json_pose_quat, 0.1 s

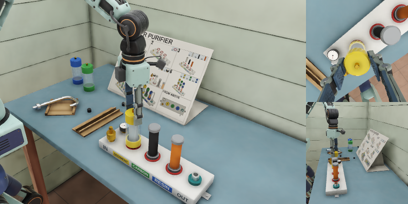R 354 -300 1000, 1 0 -100, -40 -92 0, 51. Base. Camera -163 -768 1471, 68 52 -52, 63 -78 4
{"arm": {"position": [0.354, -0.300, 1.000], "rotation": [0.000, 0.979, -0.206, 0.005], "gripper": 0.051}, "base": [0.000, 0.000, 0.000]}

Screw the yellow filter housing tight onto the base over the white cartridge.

{"arm": {"position": [0.354, -0.301, 1.000], "rotation": [-0.001, 0.909, -0.417, 0.002], "gripper": 0.040}}
